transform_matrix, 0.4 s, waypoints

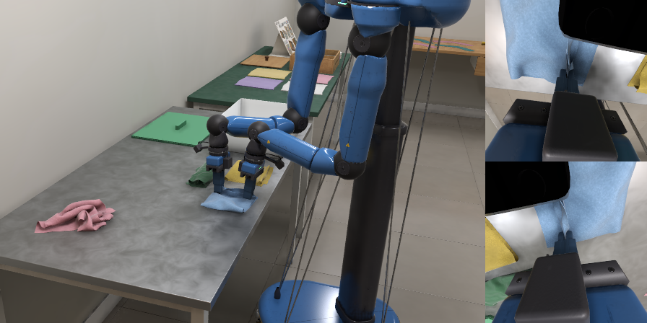R 423 -86 825, -2 12 -99, 60 80 9, 3. L 333 -20 825, 12 2 -99, -59 -80 -9, 3. Base. Camera 753 1527 1612, -23 -90 -38, -97 23 4
right matrix: -0.801 0.599 -0.016 0.423 0.593 0.796 0.121 -0.086 0.085 0.087 -0.993 0.825; gripper: 0.003
left matrix: 0.799 -0.589 0.121 0.333 -0.595 -0.803 0.022 -0.020 0.084 -0.090 -0.992 0.825; gripper: 0.003
base: 0.000 0.000 0.000

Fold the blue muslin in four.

right matrix: -0.800 0.600 -0.016 0.423 0.594 0.796 0.118 -0.087 0.084 0.085 -0.993 0.824; gripper: 0.023
left matrix: 0.798 -0.591 0.121 0.333 -0.597 -0.802 0.021 -0.020 0.085 -0.089 -0.992 0.823; gripper: 0.023
